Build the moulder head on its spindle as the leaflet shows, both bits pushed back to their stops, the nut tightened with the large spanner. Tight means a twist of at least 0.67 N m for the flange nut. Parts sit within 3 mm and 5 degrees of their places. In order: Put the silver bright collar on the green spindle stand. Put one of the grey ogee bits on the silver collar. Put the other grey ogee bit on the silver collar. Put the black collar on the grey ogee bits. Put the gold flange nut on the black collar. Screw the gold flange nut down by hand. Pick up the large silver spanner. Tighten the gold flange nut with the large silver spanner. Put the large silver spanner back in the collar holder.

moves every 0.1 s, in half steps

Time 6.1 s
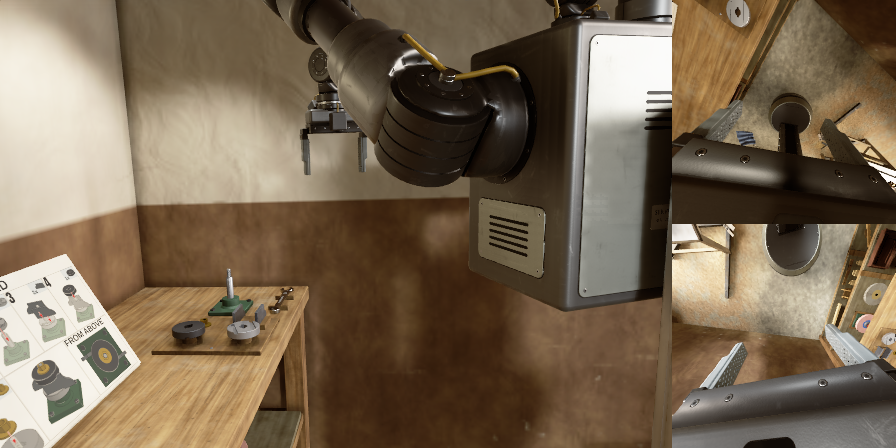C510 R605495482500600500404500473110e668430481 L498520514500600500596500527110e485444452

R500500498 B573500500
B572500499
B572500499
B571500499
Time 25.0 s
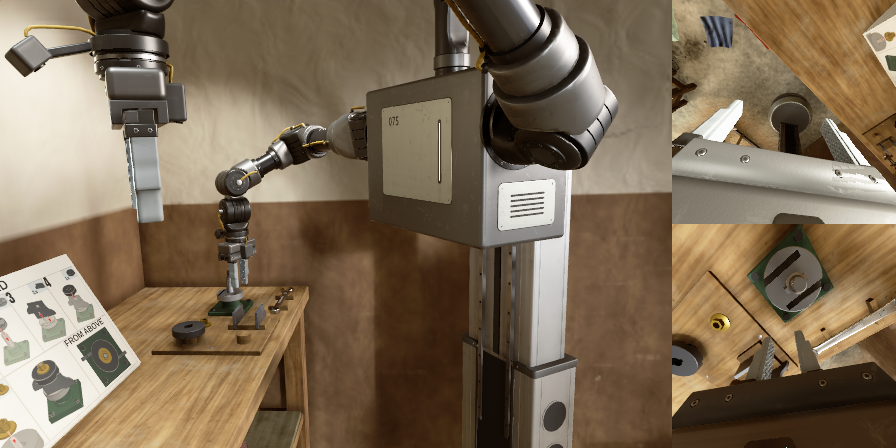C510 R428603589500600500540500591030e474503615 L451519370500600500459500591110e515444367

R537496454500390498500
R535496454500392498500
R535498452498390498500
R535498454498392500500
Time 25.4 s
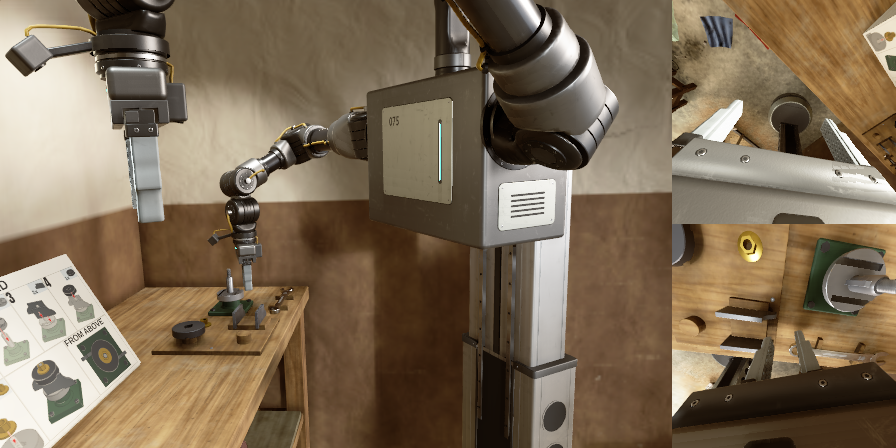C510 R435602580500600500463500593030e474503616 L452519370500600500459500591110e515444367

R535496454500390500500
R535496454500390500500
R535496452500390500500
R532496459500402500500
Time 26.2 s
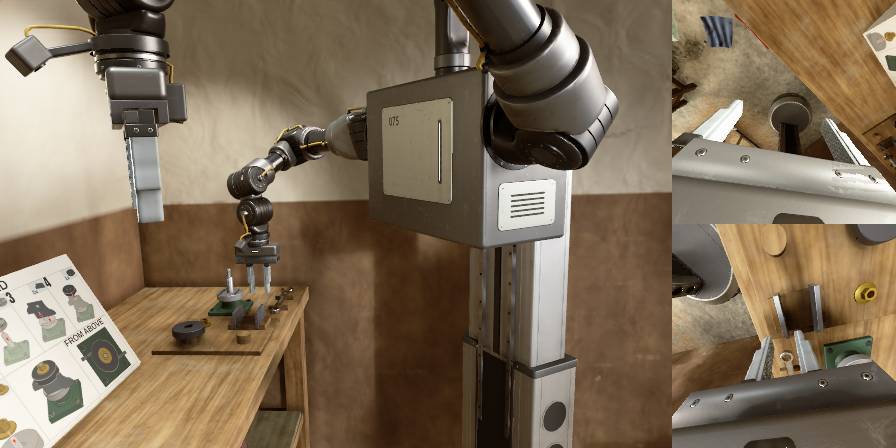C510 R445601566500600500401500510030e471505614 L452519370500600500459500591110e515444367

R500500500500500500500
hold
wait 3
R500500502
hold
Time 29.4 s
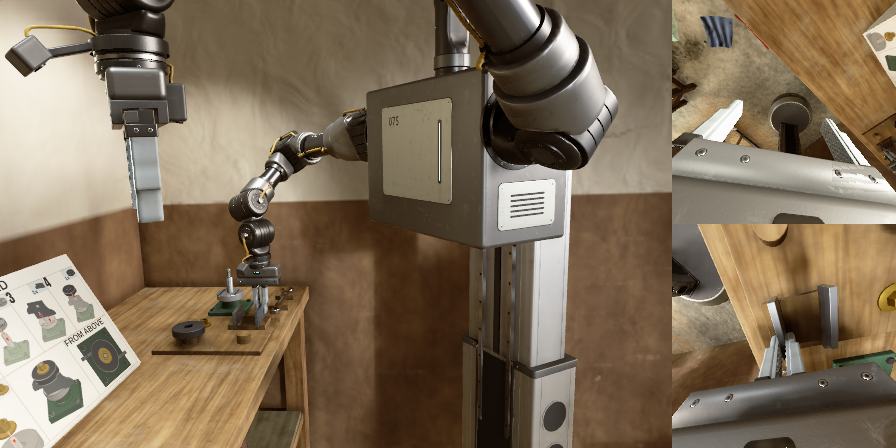C510 R445615567500600499400500509008e468509611 L451519370500600500459500591110e515444367

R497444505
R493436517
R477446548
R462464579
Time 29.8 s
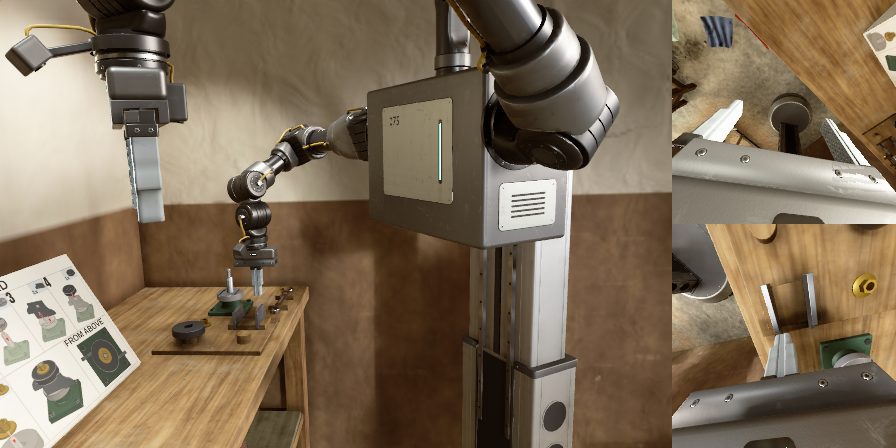C510 R442603574500600500400500509000e473504615 L452519370500600500459500591110e515444367

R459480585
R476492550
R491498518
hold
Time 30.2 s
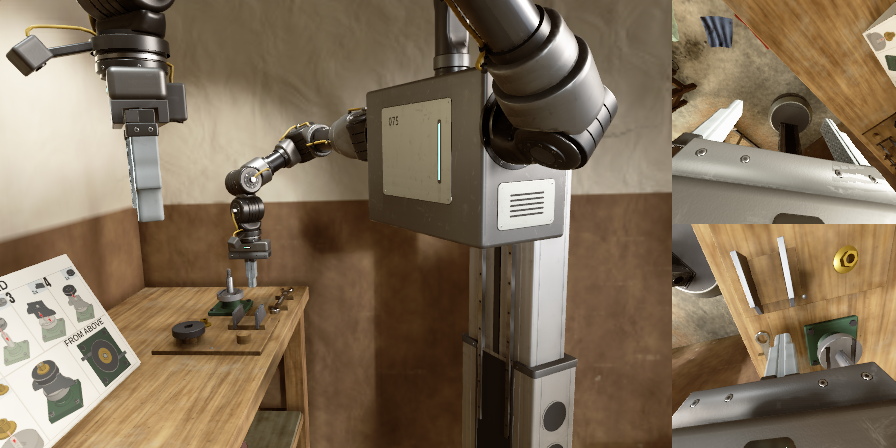C510 R437602583500600499400500509000e478502617 L451519370500600500459500591110e515444367

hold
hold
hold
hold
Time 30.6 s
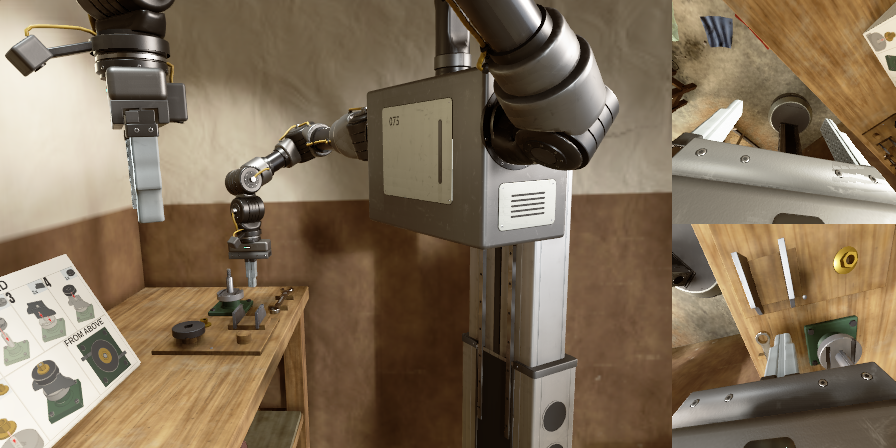C510 R437602583500600499400500509000e477502617 L452519370500600500459500591110e515444367

R508500487500500500530
R517498467
R528498445
R534498434
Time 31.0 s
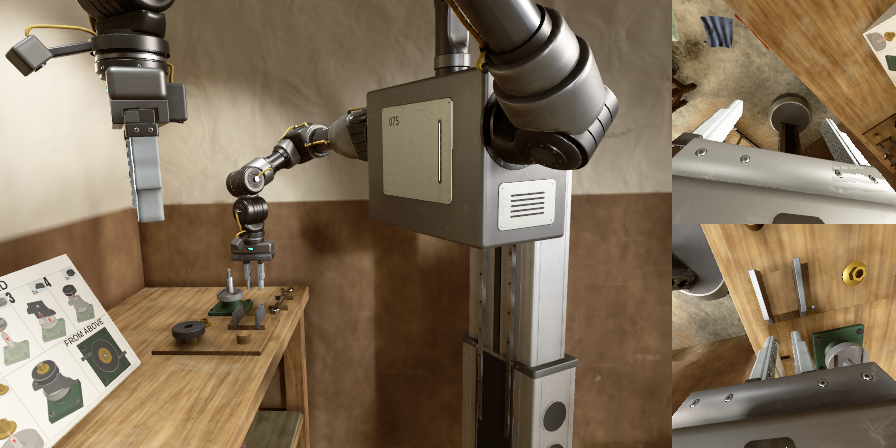C510 R440602577500600500400500509022e476503617 L452519370500600500459500591110e515444367

R531500438500498500500
R521500456
R511500478
hold
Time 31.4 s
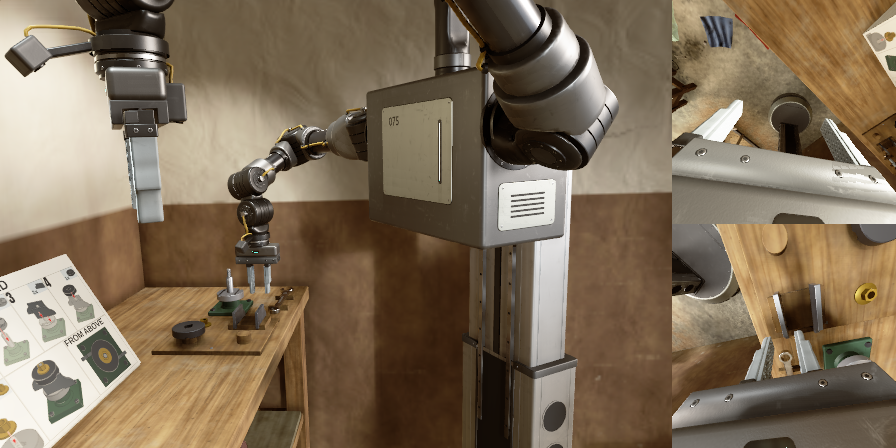C510 R445601567500600500400500508030e472505614 L452519370500600500459500591110e515444367

hold
hold
R500510500
R500524500
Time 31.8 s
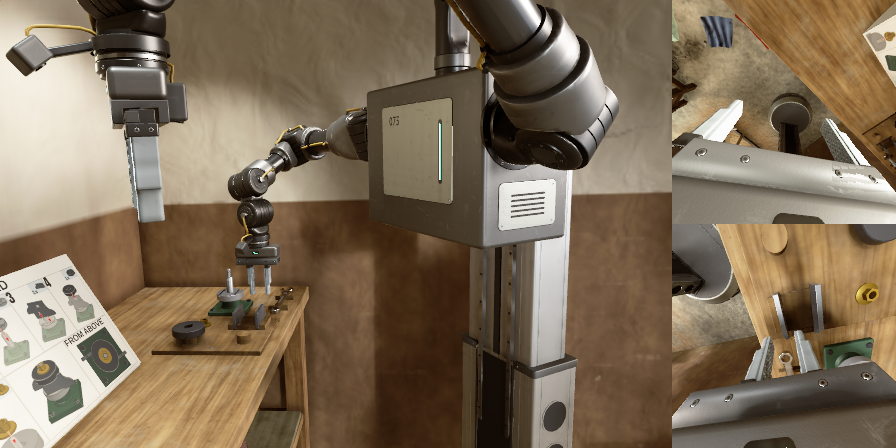C510 R445603567500600500400500508030e472505614 L452519370500600500459500591110e515444367

R502538500502500500500
R500548500
R500550498
R500544500
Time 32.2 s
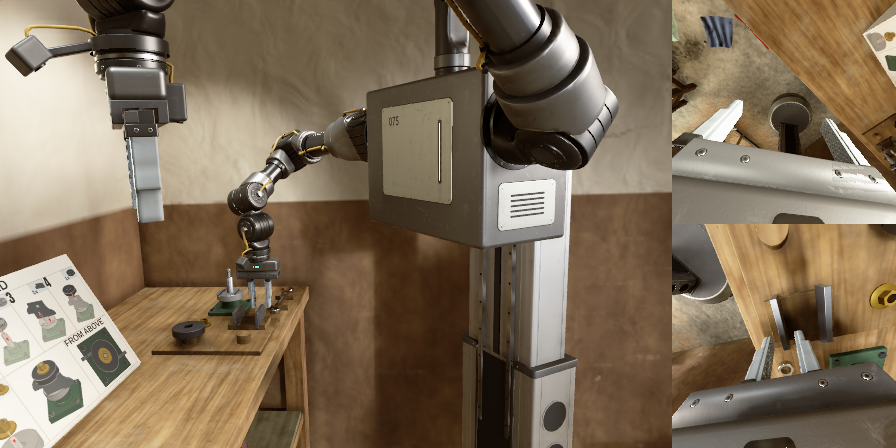C510 R445613567500600500400500508030e469508612 L452519370500600500459500591110e515444367

R502530500
R502520500
hold
hold
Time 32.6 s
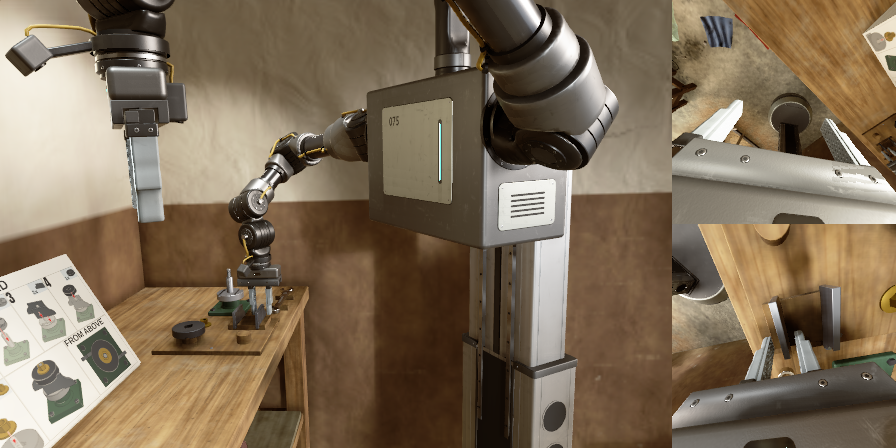C510 R445616567500600500400500508030e468510611 L452519370500600500459500591110e515444367

hold
R500500500500500500470
hold
R500500500
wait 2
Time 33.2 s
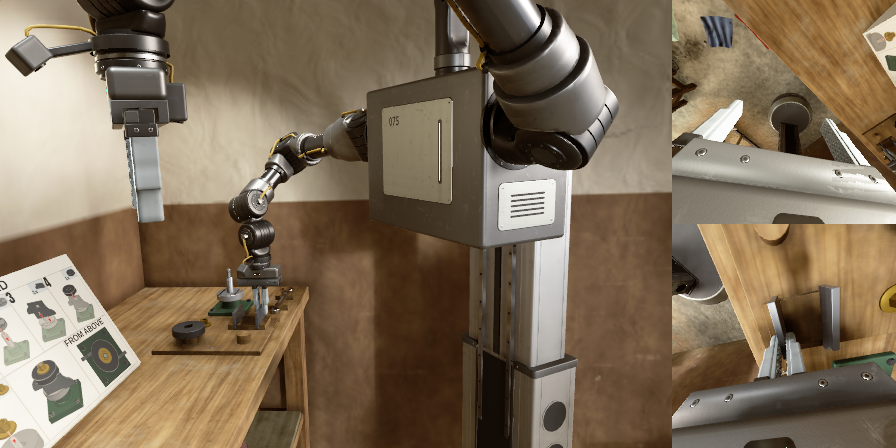C510 R445616567500600500400500508007e468510611 L452519370500600500459500591110e515444367

hold
hold
hold
R500484500
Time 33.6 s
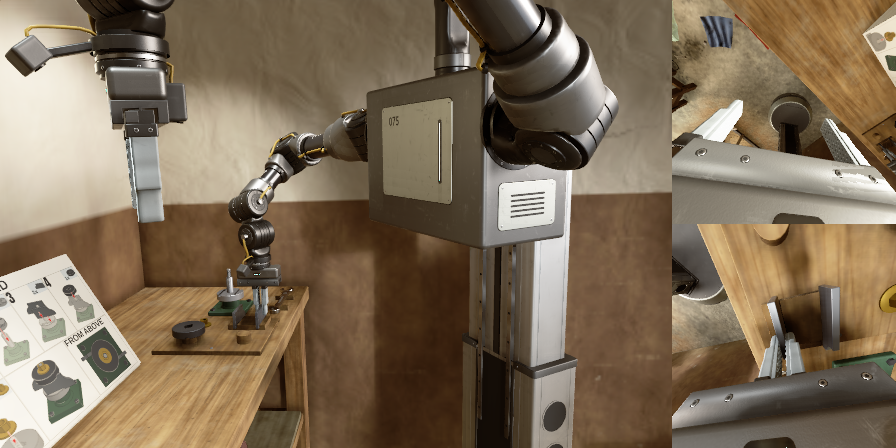C510 R445616567500600500400500508007e468510611 L452519370500600500459500591110e515444367

R500466500
R497446507
R493434517
R477444546
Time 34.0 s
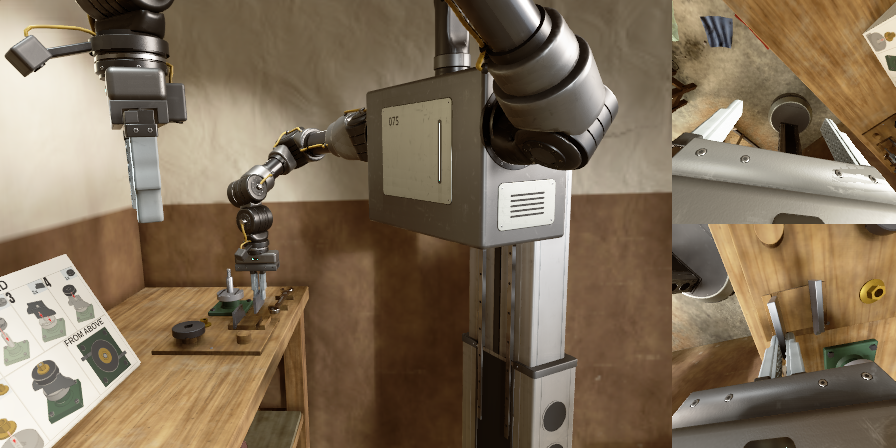C510 R444605570500600500400500508007e471506614 L452519370500600500459500591110e515444367

R462464577
R452478597
R448482605
R449486603
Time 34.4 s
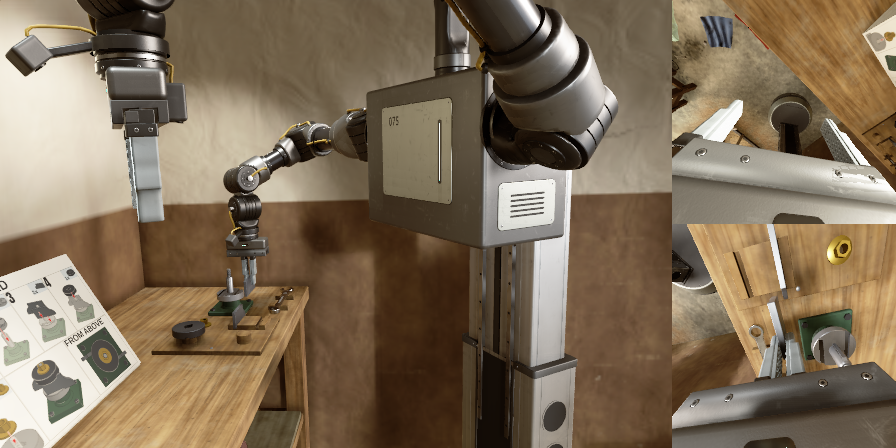C510 R434601590501600500400501508007e478502618 L451519370500600500459500591110e515444367

R449488601500502502500
R456500592
R462514581
R469520562
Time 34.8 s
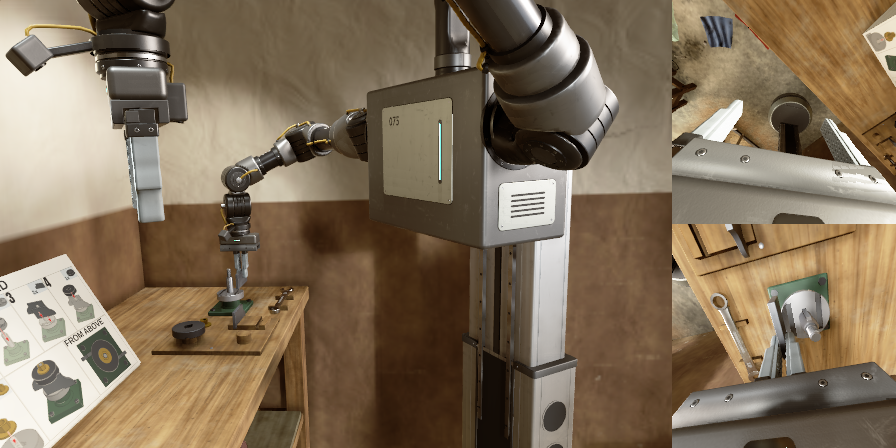C510 R426601607500600500400500509007e478502617 L452519370500600500459500591110e515444367

R476516542
R489508520
hold
hold
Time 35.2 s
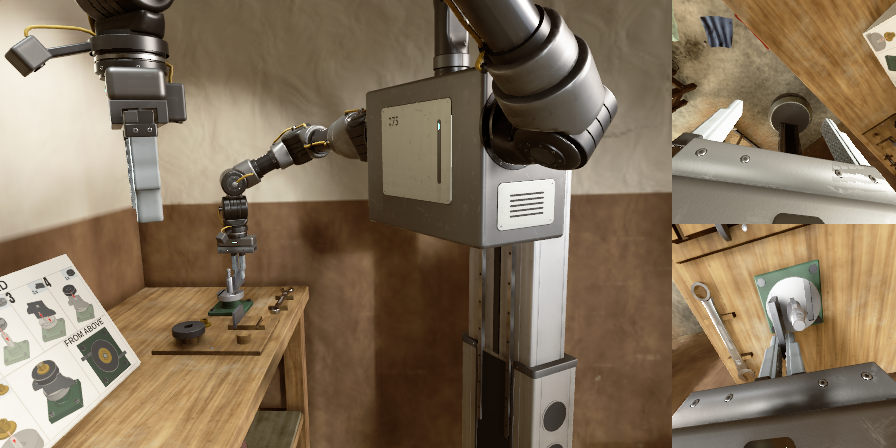C510 R422604612500600500400500509007e475503616 L451519370500600500459500591110e515444367

hold
hold
R500498500
R500500500
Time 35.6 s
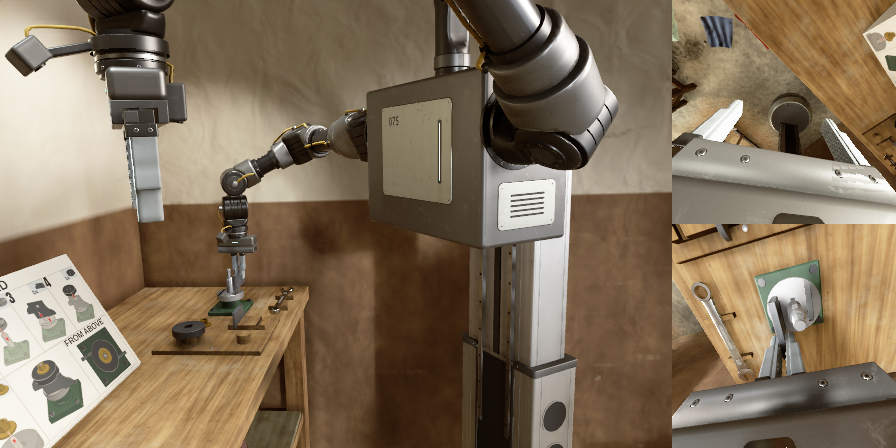C510 R422604612500600500400500509007e476503616 L452519370500600500459500591110e515444367

R502504498504500499500
R503508495508500499500
R503508495508500499500
R502506498
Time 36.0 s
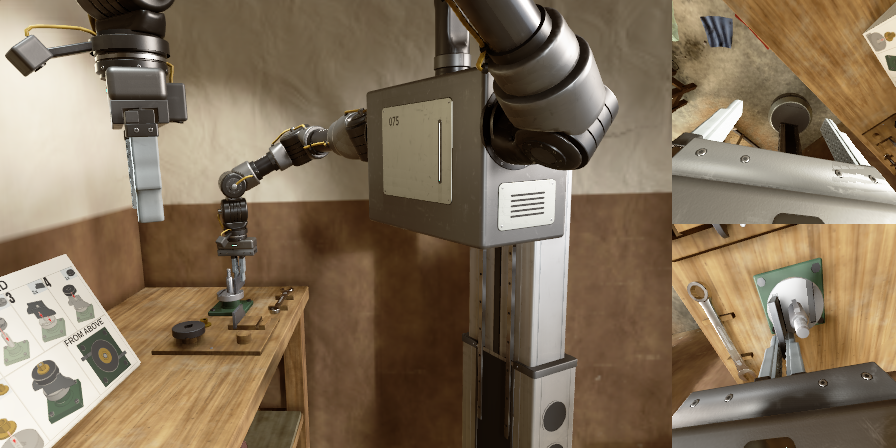C510 R423605612500600505400500509007e474504616 L452519370500600500459500591110e515444367

hold
R500502500
R500502500
R498502500
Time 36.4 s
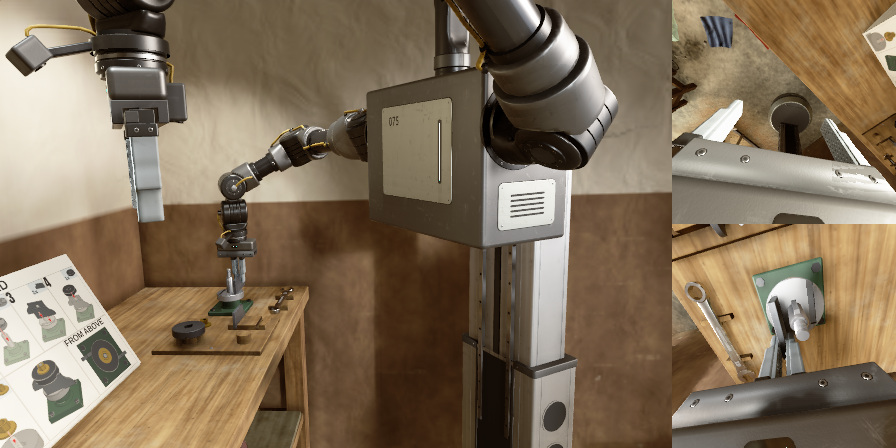C510 R422606612500600505400500509007e474505615 L452519370500600500459500591110e515444367

R498500498
R500502498
R500504500496500501500
R502504500492500501500
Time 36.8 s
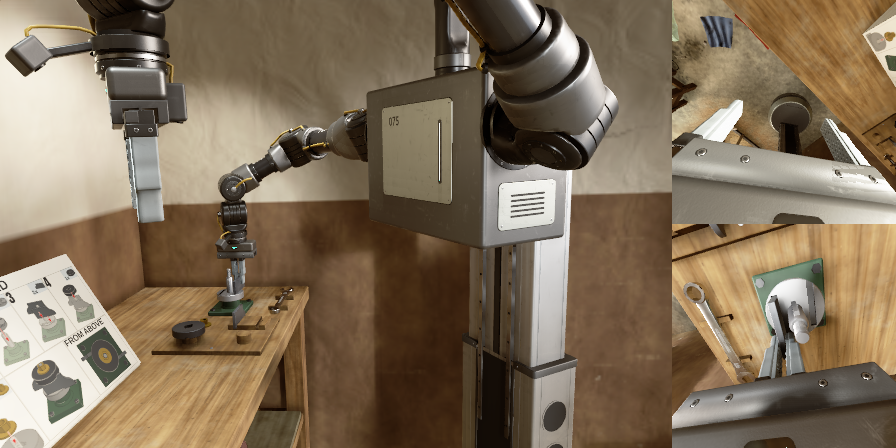C510 R422607612501600503400500509007e473505615 L452519370500600500459500591110e515444367

R502502498492500501500
R501502496494500501500
R501500494
hold
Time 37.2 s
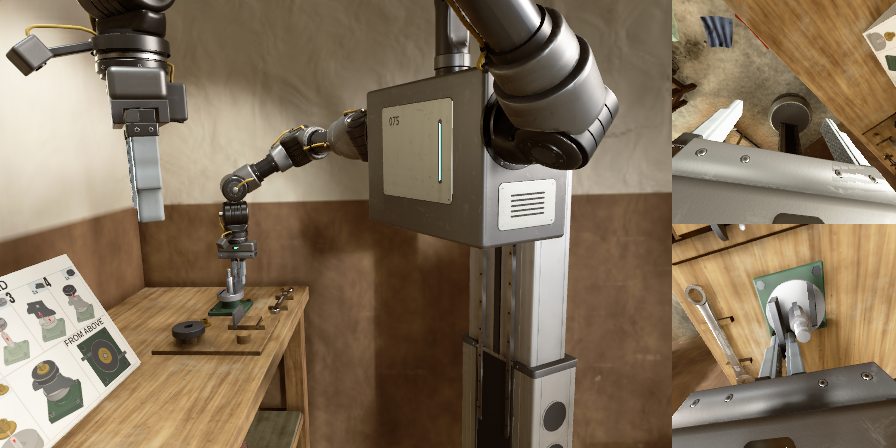C510 R423608612500600500400500509007e474505615 L452519370500600500459500591110e515444367

hold
R500498500500500500500
hold
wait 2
R500500498500500500513
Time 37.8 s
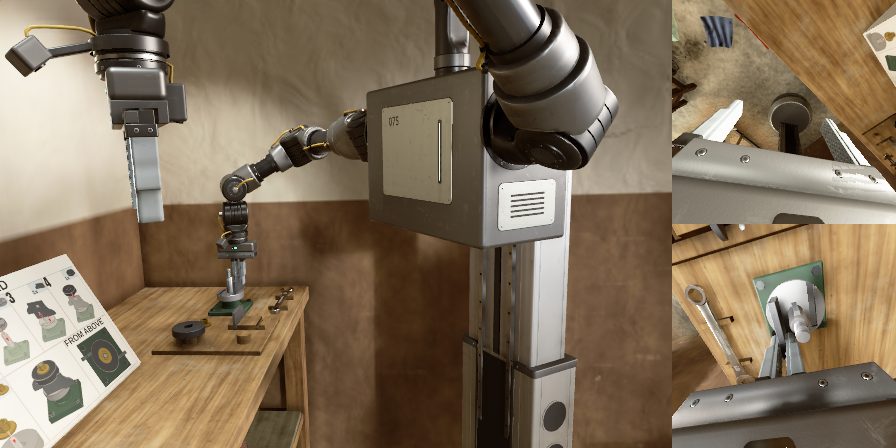C510 R422608612500600500400500509007e474505615 L452519370500600500459500591110e515444367

hold
hold
hold
R502498500
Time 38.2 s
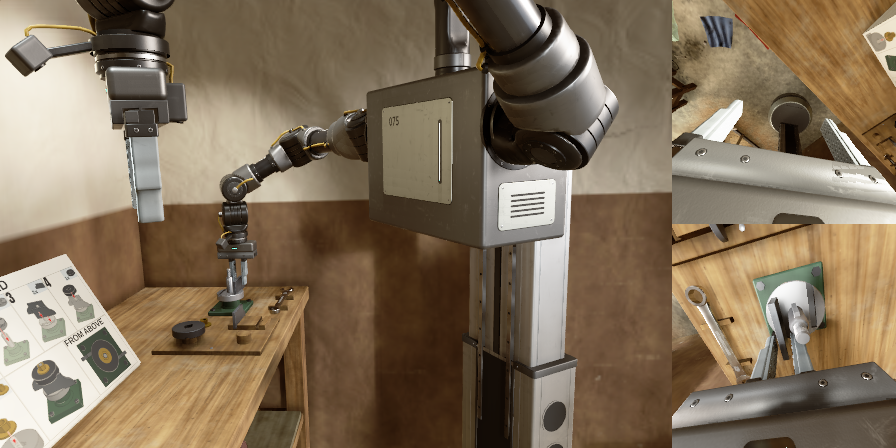C510 R422608611500600500400500509020e474505615 L452519370500600500459500591110e515444367

R502486500
R499468496
R499444496
R501424496500500498510
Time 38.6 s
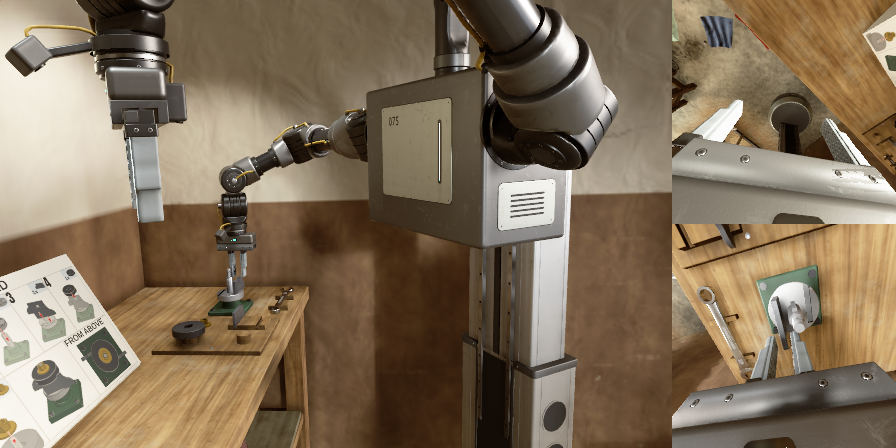C510 R422599611500600500400500509020e476503616 L451519370500600500459500591110e515444367

R504426489
R506440477
R510470450500500500500
R512498423
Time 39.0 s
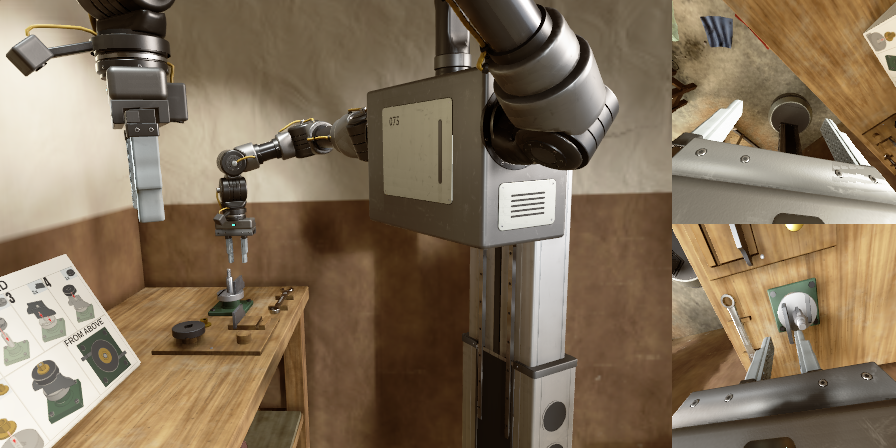C510 R424589603500600500400500509030e479500618 L452519370500600500459500591110e515444367

R517522402
R519536392
R520542385
R521542387
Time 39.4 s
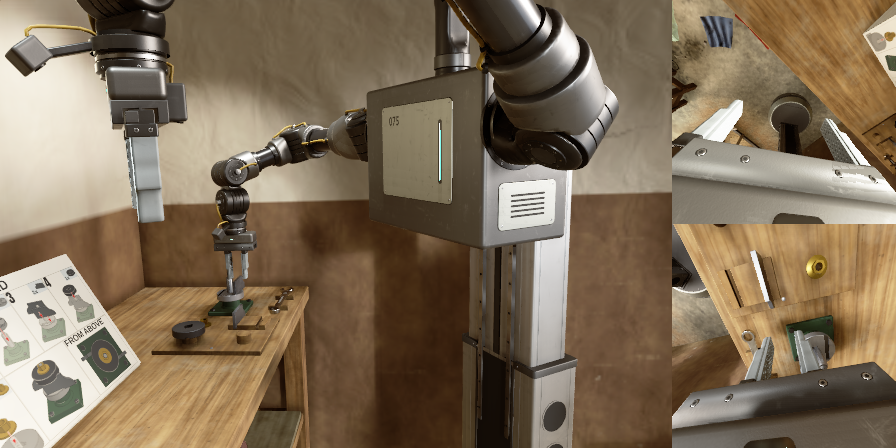C510 R428597581500600500400500509030e473503615 L452519370500600500459500591110e515444367

R518534406
R514526433
R506514463
R504504485
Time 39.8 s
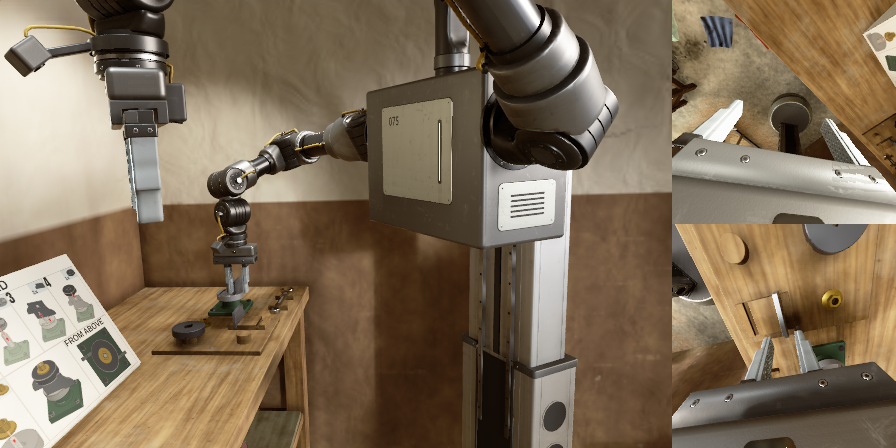C510 R430601569500600500400500509030e466508610 L451520370500600500459500591110e515444367

hold
hold
R500510500500498500500
R500524500
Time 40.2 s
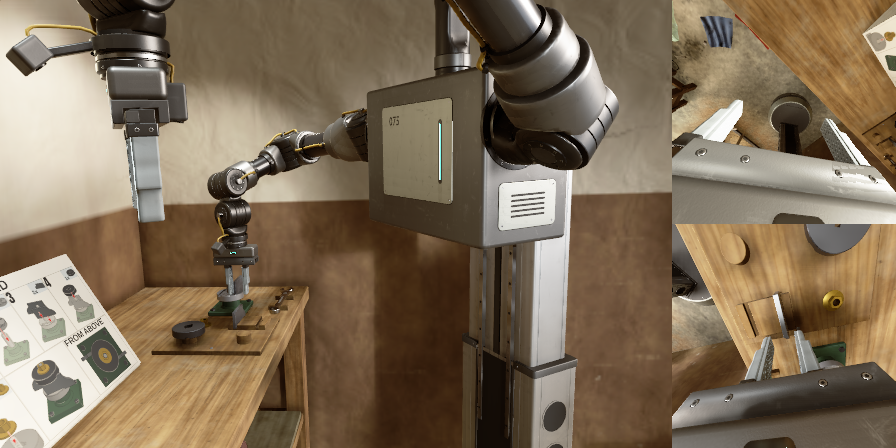C510 R430603568500600500400500509030e466508610 L452519370500600500459500591110e515444367

R500540500
R500550500
R502550500
R500542500e491510491
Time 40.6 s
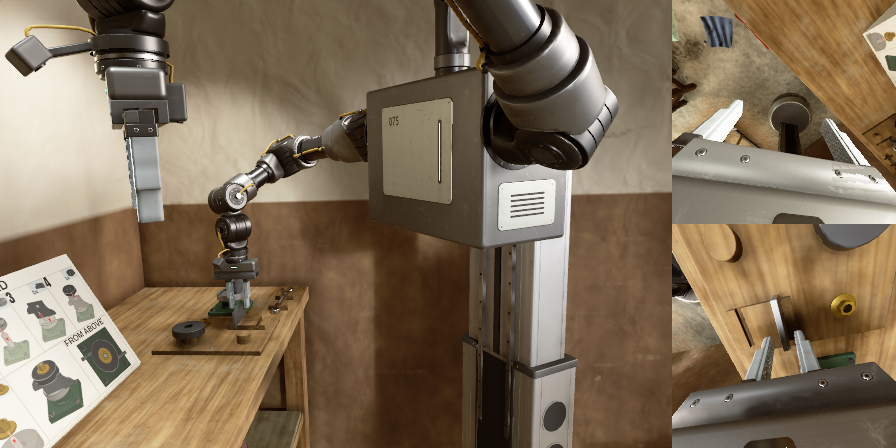C510 R430613568501600500400501508030e464512608 L452519370500600500459500591110e515444367

R500530500500500502500
R500518500
R502510500
hold
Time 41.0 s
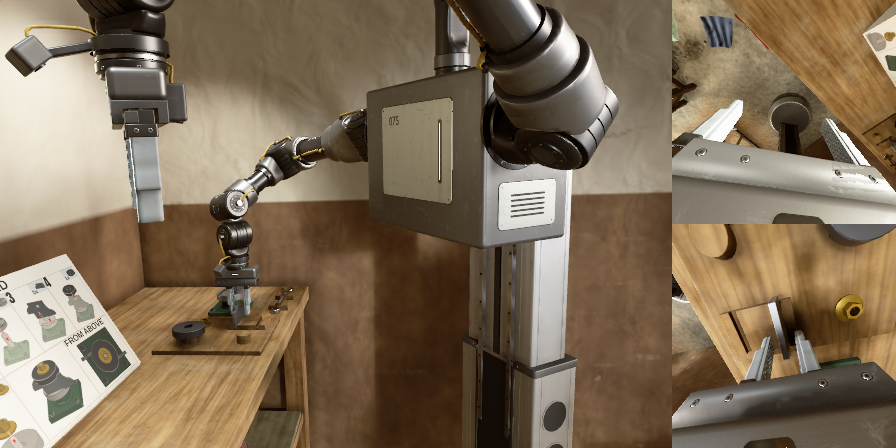C510 R430616568500600500400500509030e463513607 L452519370500600500459500591110e515444367

hold
R500500500500500500470
hold
hold
hold
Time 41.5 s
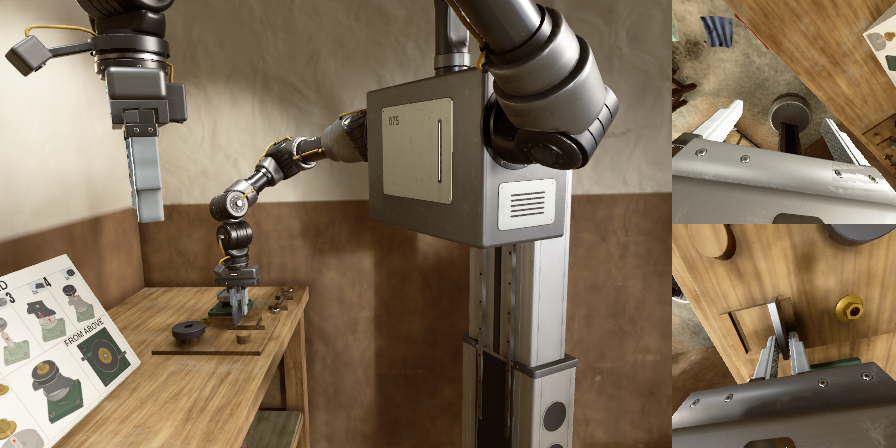C510 R430617568500600500400500509008e463513607 L452519370500600500459500591110e515444367

hold
hold
hold
hold
R502480500
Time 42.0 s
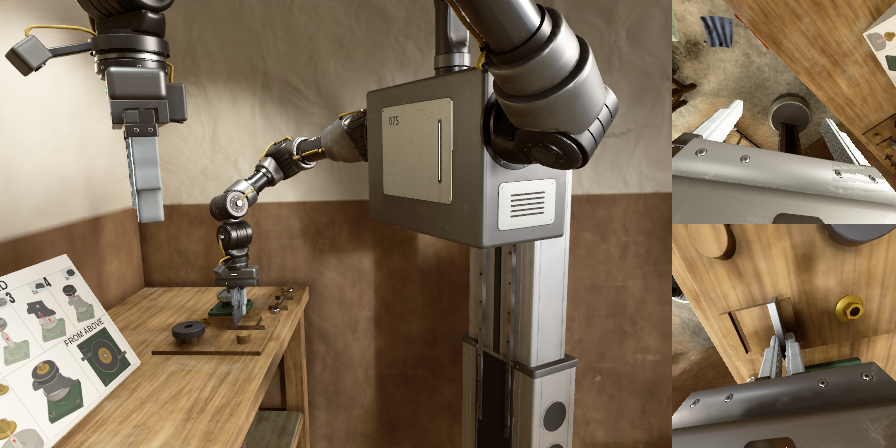C510 R430616568500600500400500509007e463513607 L452519370500600500459500591110e515444367

R500460500500502500500
R495444505498510500500
R487440510500526500500
R482454515500560500500
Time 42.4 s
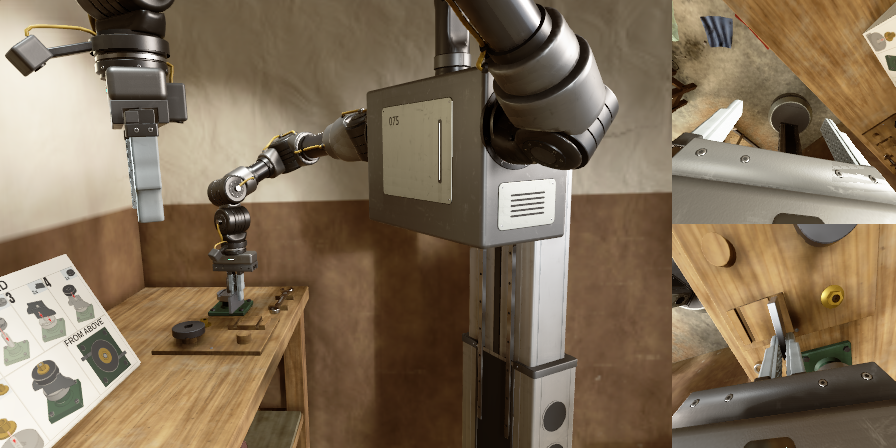C510 R429607569500600500401500517007e465509609 L452519370500600500459500591110e515444367

R476476516500592500500
R471492521500608500500
R467496523500610500500
R466496526500612500500
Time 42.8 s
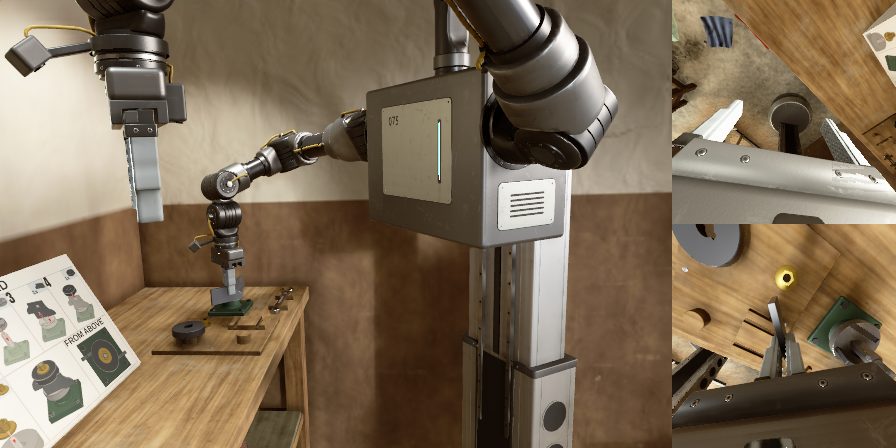C510 R422604574500600500446500584007e465509609 L451519370500600500459500591110e515444367

R468496525500610500500
R470496525500612502500
R468496525502612502500
R468496525500612500500e489500492
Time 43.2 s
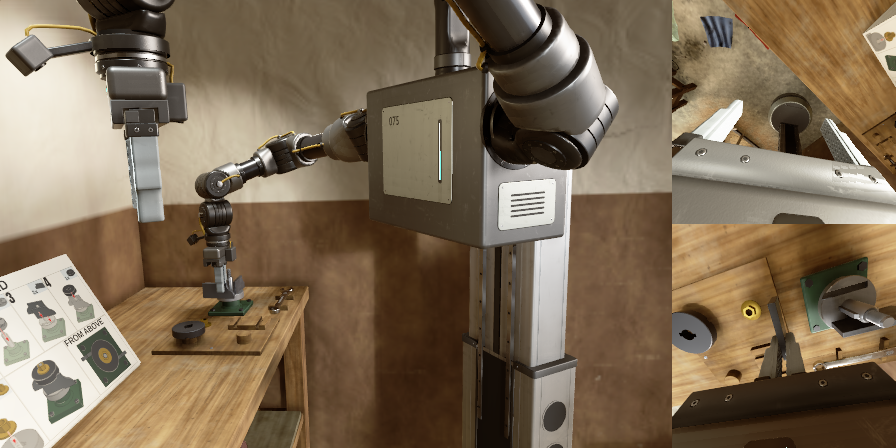C510 R415603580500600500525500597007e464510608 L452519370500600500459500591110e515444367

R468496525500610500500e486498490
R470496529500610502500
R479498534500610500500
R487498549500612500500
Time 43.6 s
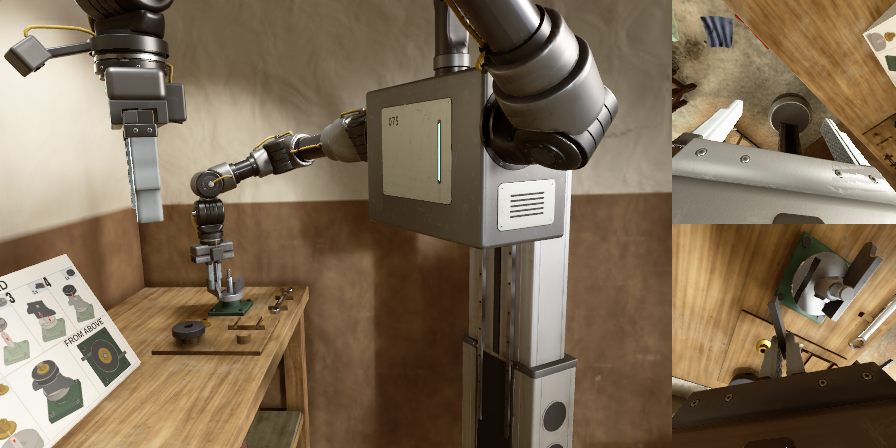C510 R410603587500600499587500549007e462510606 L451519370500600500459500591110e515444367

R495500559502608500500
R499502557502588502500
R503502542500564502500
R501498522500534500500
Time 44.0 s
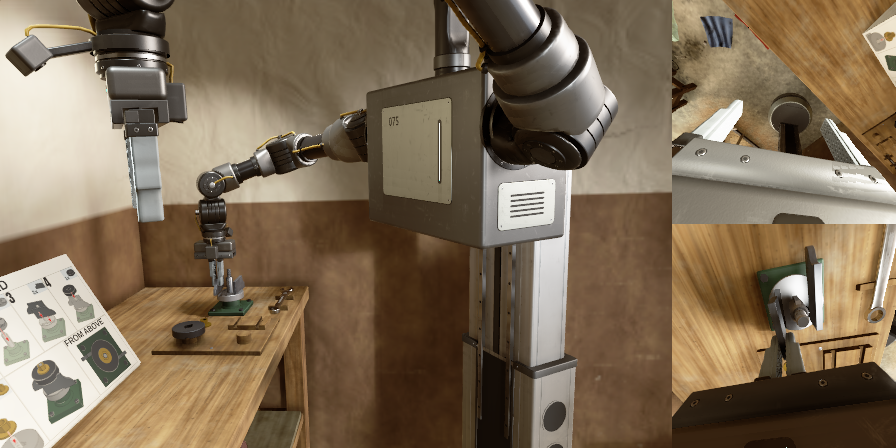C510 R409604597500600500600500493007e464510608 L451519370500600500459500591110e515444367

R503498508502512500500
hold
hold
R500500502496500501500
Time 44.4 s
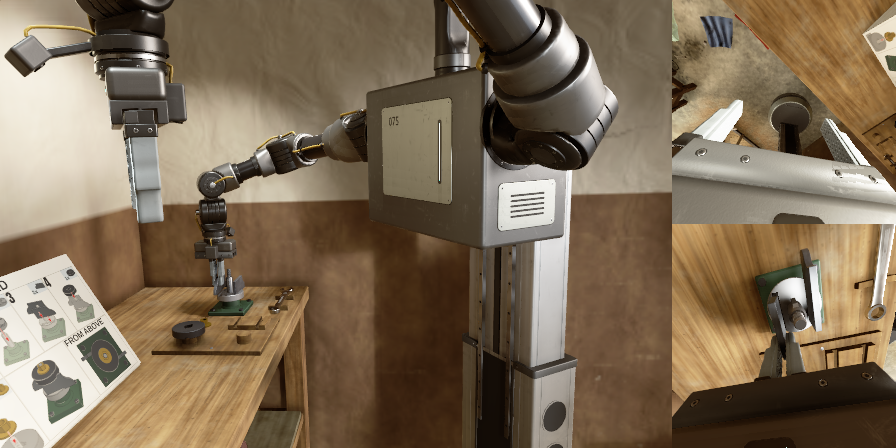C510 R410604597500600500600500491007e464510608 L451519370500600500459500591110e515444367

R498504502492502499500
R498506502492502499500
R500506500494500501500
R502504502
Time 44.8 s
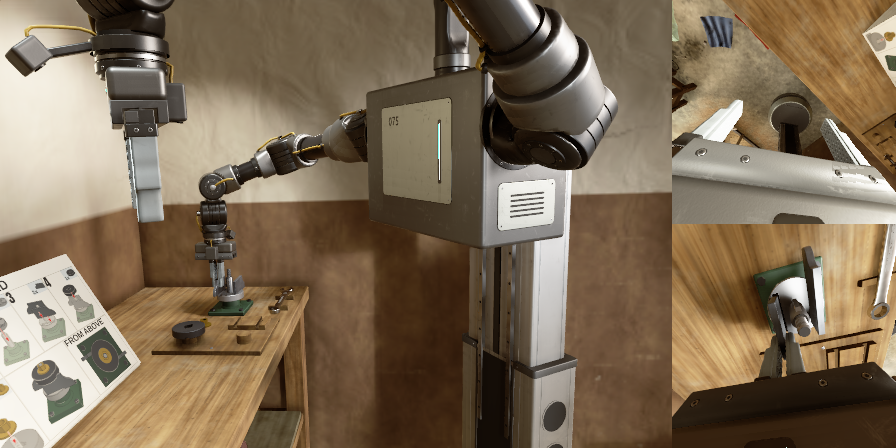C510 R409605598500600495600500490007e464511608 L451519370500600500459500591110e515444367

R502502500
R502502498
R504502499
hold
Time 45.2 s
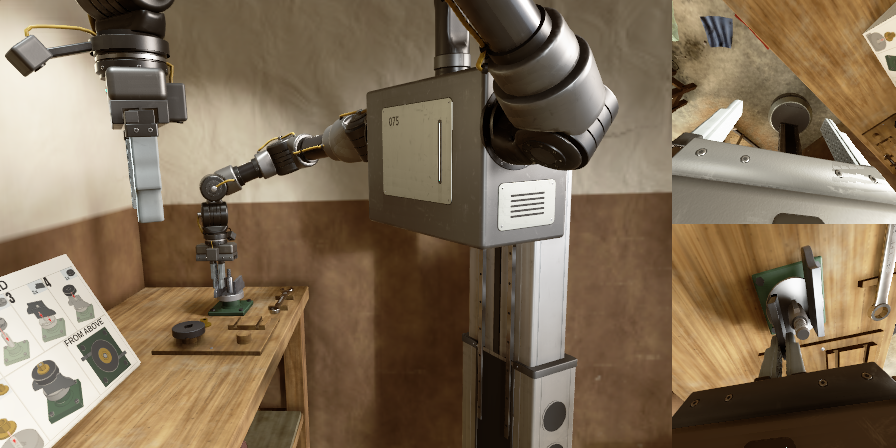C510 R410606598500600495600500490007e465511608 L452519370500600500459500591110e515444367

R504500499
R502502500502500500500
R500504500506500499500
R500504500508502499500
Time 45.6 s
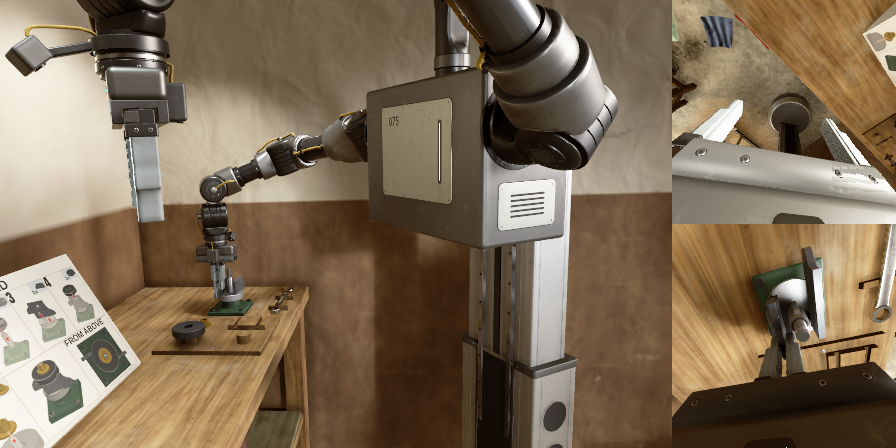C510 R410607598500600497600500490007e464511608 L452519370500600500459500591110e515444367

R500502500506502499500
R501500504504500499500
hold
R501498504
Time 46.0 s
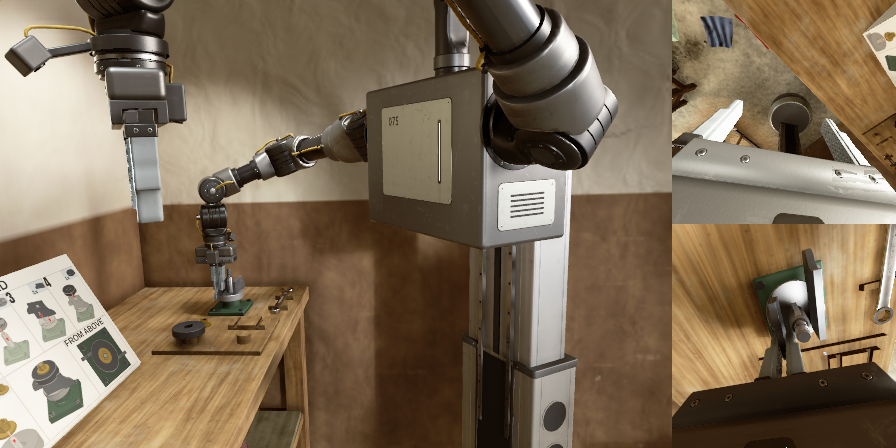C510 R410608598500600499599500490007e464512608 L451519370500600500459500591110e515444367

hold
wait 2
R502500502500500500513
hold
hold
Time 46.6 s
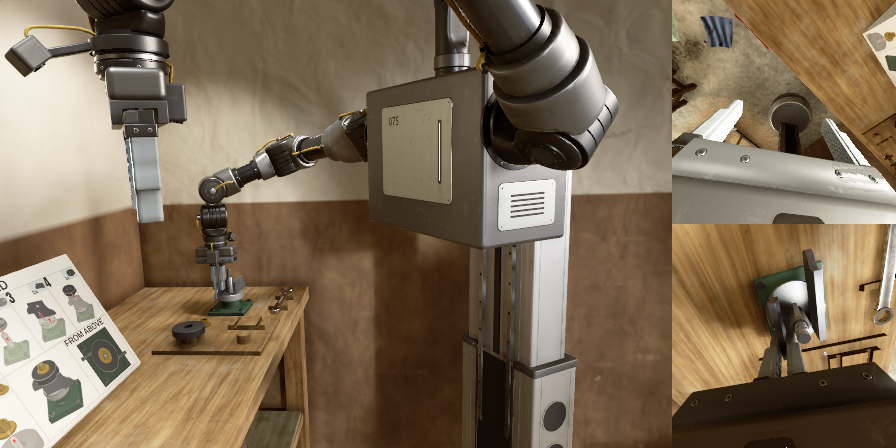C510 R410608599500600499599500490016e464512608 L452519370500600500459500591110e515444367

hold
R500490498
R500470498
R499450496
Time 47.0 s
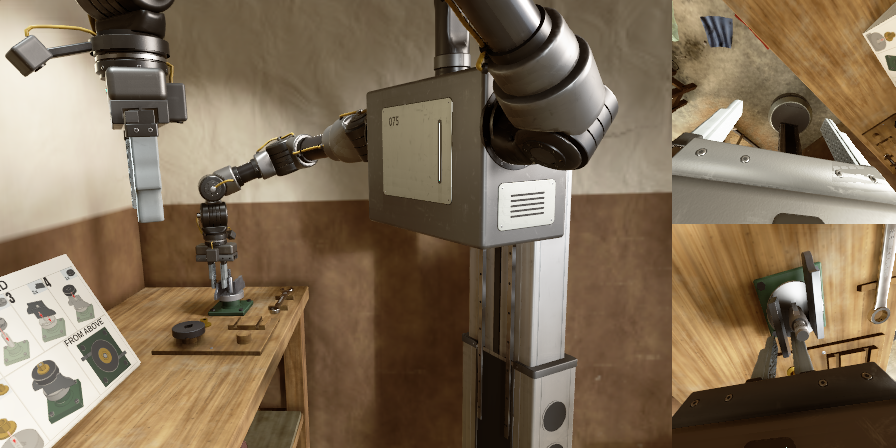C510 R410606599500600499599500490020e464511608 L452519370500600500459500591110e515444367

R500436490
R496442464500504500540
R495470428500512500540
R490496396500520500540
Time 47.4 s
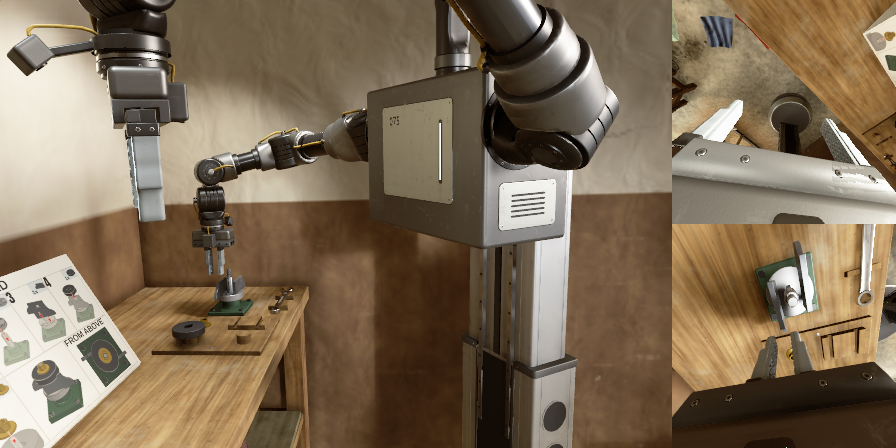C510 R409595594499600499599500488020e464508609 L452519370500600500459500591110e515444367

R487512379500522498540e453520459
R484516375500522498540e443514448
R486518371500522500540e438502441
R488518374500522500532e437492435
